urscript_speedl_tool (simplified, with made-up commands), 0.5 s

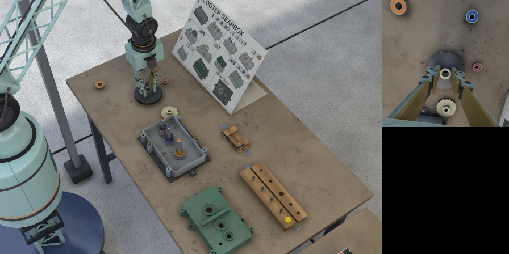R -171 1499 1331, -1 100 0, 83 1 55, 29. Camera 1547, 0 80 60, 100 0 0

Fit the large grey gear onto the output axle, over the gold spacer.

speedl(in_tool([-0.122, -0.020, -0.162, 0.00, 0.00, 0.00]), a=5)
rq_move(255)
